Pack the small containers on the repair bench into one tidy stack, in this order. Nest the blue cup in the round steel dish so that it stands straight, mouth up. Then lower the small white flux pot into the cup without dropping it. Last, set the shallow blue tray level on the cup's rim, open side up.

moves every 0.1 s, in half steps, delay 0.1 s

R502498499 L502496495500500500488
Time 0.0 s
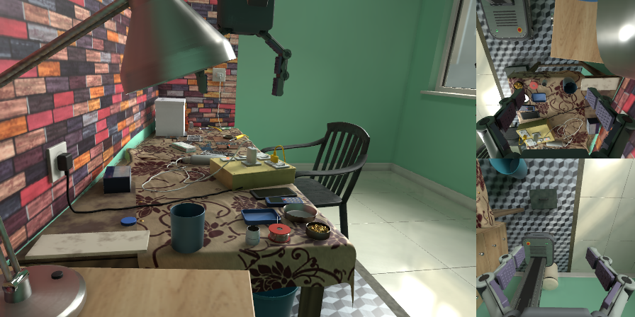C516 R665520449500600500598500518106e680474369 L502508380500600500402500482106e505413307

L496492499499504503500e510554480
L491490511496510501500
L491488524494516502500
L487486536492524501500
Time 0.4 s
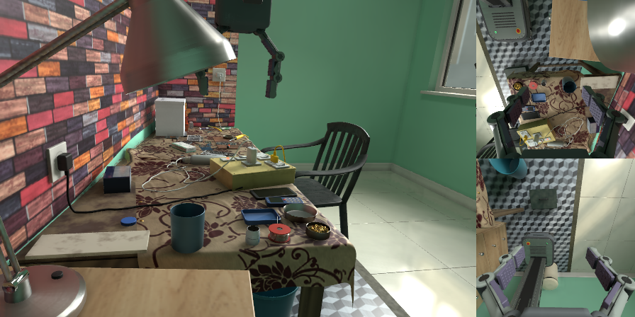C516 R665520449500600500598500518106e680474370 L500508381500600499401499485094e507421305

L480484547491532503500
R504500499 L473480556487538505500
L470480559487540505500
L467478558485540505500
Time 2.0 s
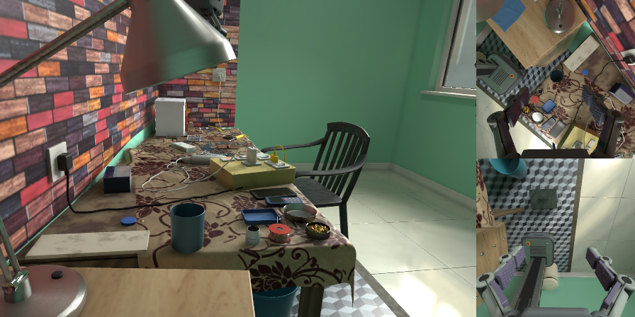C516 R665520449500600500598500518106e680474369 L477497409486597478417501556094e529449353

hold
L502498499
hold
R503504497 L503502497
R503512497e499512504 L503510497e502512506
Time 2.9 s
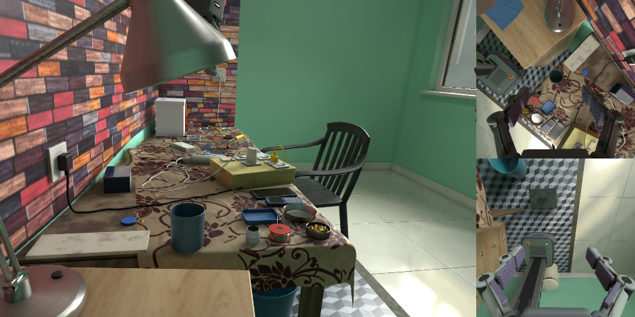C516 R665524449500600500598500518106e680477369 L477501409485597479417500556094e529453353

R501562497e499552503 L504560499e504552505
R501562497e499550503 L503560497e504552505
R503556497e499550503 L503554497e502550506
R503550497e499550504 L503548497e502548506
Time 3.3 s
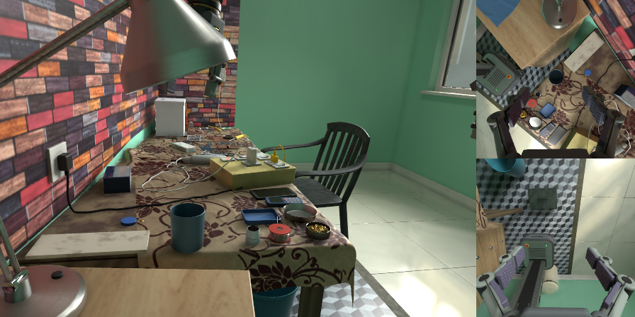C516 R665533449500600500598500518106e680487369 L477510409485597478417500556094e530462353

R504548499e499550504 L503548497e502548506
R502550499e499550504 L503548497e502548506
R502548499e499548504 L503548497e502548506
R501546497e499548504 L503544497e502548506
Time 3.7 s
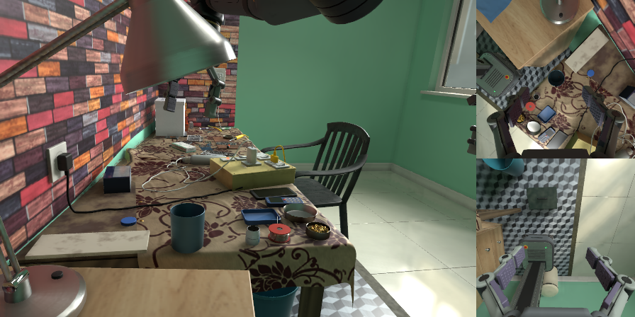C516 R665544449500600500598500518106e680496369 L477521409485597478417500556094e530471353

R501546497e499548503 L503546497e502548506
R501548497e499548504 L503546497e502548506
R501550497e499548504 L503550497e502548506
R502548499e499548504 L502548499e502548506
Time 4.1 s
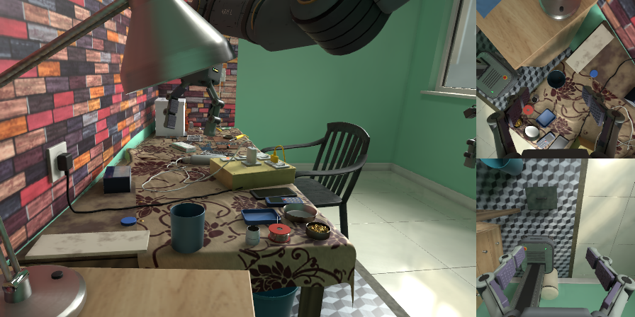C516 R665552449500600500598500518106e680505369 L477529409485597478417500556094e530480353

R504550499e499550504 L502548499e502548506
R504550499e499550504 L502548499e502550506
R503552497e499550503 L503550497e501550504
R501548497e499548503 L503546497e501548504
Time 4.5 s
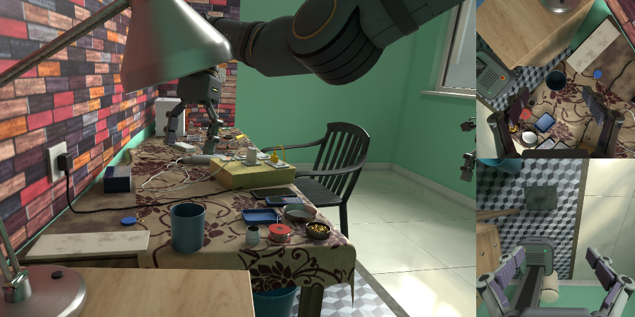C516 R665562449500600500598500518106e680514369 L477539409485597478417500556094e530489353

R501546497e499548503 L503544497e501548504
R502546499e499548504 L503544497e502548506
R502548499e499548504 L504546499e502548506
R502548499e499548504 L504548499e502548506
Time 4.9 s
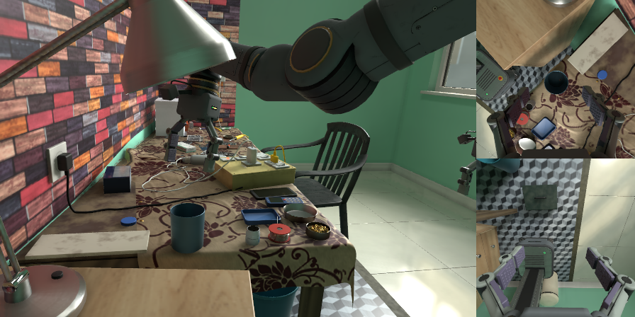C516 R665571449500600500598500518106e680523369 L477548409485597478417500556094e530498353

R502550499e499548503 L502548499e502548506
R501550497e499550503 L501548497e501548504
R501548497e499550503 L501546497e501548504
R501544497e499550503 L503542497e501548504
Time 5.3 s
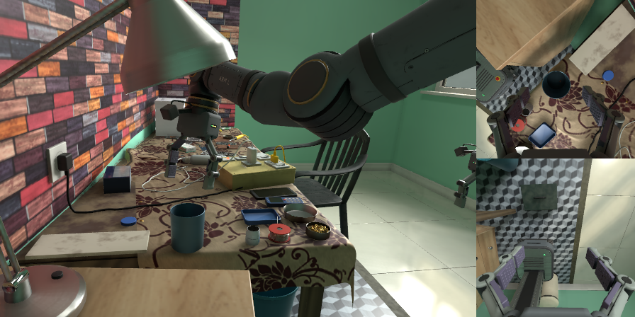C516 R665579449500600500598500518106e680532369 L477556409485597478417500556094e530507353

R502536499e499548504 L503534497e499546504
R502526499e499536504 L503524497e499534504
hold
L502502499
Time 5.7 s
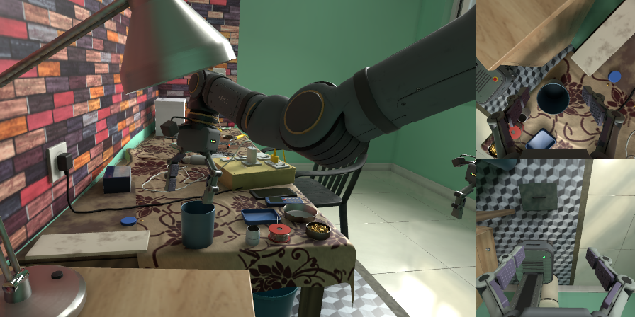C516 R665587449500600500598500518106e679540369 L477564409486597478417500556094e529516353

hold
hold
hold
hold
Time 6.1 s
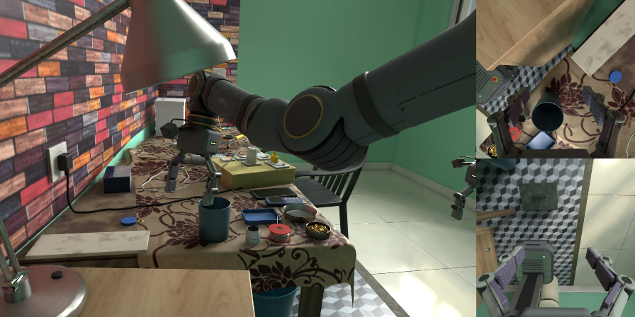C516 R665587449500600500598500518106e679541370 L477565409485597478417500556094e529516353

L524498515507500496500
L548500534516500490500
L572500556525500485500
L581502563528500482500
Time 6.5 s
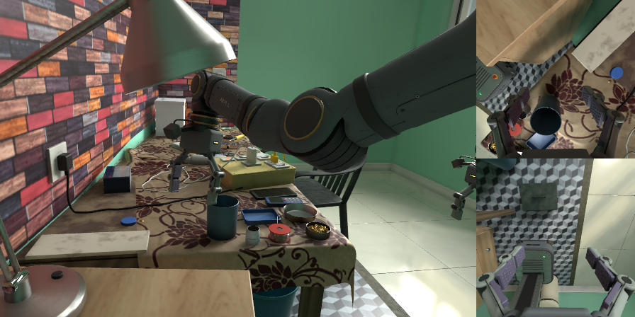C516 R665588449500600500598500518106e679541370 L480565412488598482417500556094e530517353

L576500561526500483500
L561500549522500484500
R501500497 L540498531
hold
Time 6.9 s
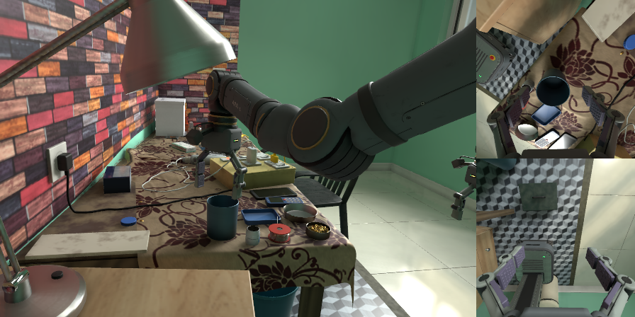C516 R665588449500600500598500518106e679541370 L493565422497600497417500556094e532520353

hold
L501498497502500499500
hold
hold
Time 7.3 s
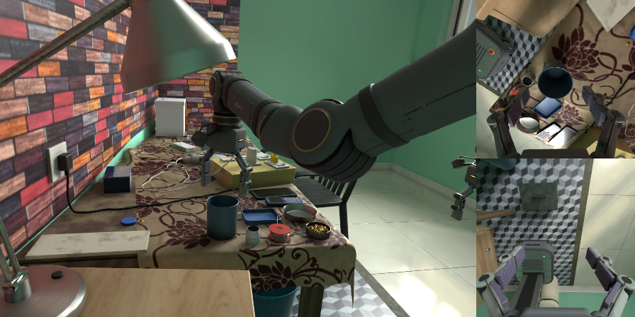C516 R665588449500600500598500518106e679541369 L495565424500600500418500557094e533520353

L501526496
L502552495
L502568495
L503558497
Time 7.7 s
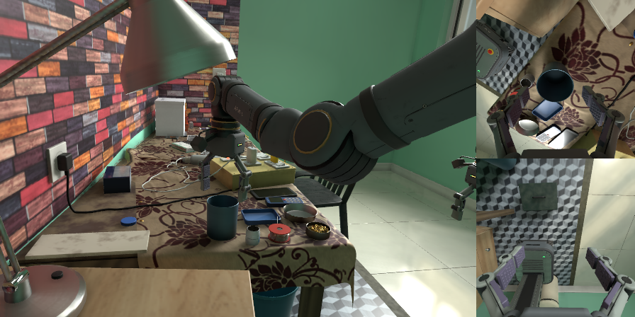C516 R665588449500600500598500518106e679541369 L495568424500600500418500557094e533521352

L503536497
hold
L501500497
hold
